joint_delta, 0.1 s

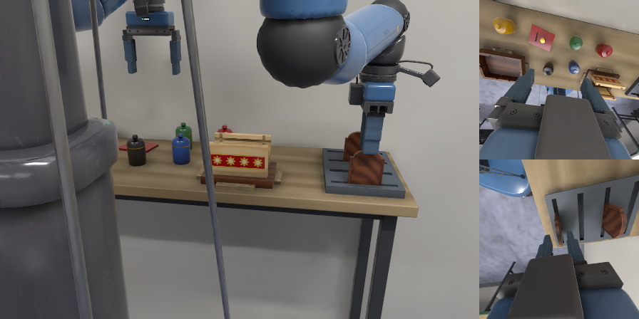R joints 25 -3 102 0 -99 -115, 387 -356 921, 0 0 -100, 100 0 0, 31. L joints -13 18 96 0 -114 13, 519 116 1032, 0 0 -100, 0 -100 0, 94. Torso joints 831. Base. Camera -365 -229 1172, 92 15 -37, 16 -99 0

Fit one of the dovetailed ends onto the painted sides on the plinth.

R500499472500530500500 B500500500
